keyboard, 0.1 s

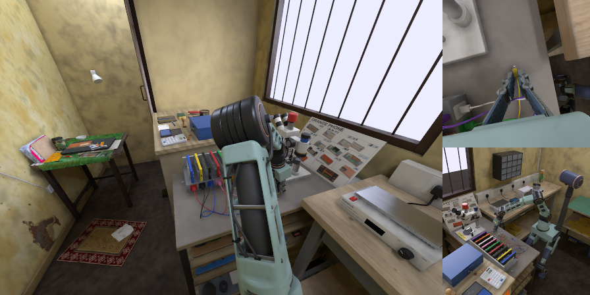R 296 537 543, 30 95 11, 34 0 -94, 11. Base. Camera 1391, 0 48 88, 100 0 0

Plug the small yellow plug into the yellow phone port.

> a4 r3 s18 q6 x11
